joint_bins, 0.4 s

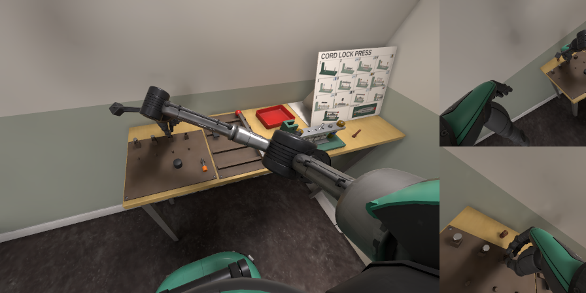R joints 64 12 -62 83 18 -88 68, 594 6 53, 1 0 -100, 98 -20 1, 7, tips 15 35 124, 24 56 125, 7 58 125, -10 40 63, -21 39 57. L joints 94 101 -41 129 101 -92 32, 352 349 370, 0 0 -100, -100 0 0, 96, tips 15 12 123, 21 -106 124, 4 -106 125, -13 -107 122, -28 -104 102. Torso joints 221. Base. Head -18 42. Camera 144 -26 479, 60 -23 -77, -31 -95 5

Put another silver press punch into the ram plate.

130 161 142 171 145 106 121 0 128 130 128 128 128 128 127 127 128 128 128 125 128 129 126 128 128 128 128 128 128 128 255 128 128 128 128 128 128 128 128 128 128 128 128 128 128 128 128 128 128 128 128 128
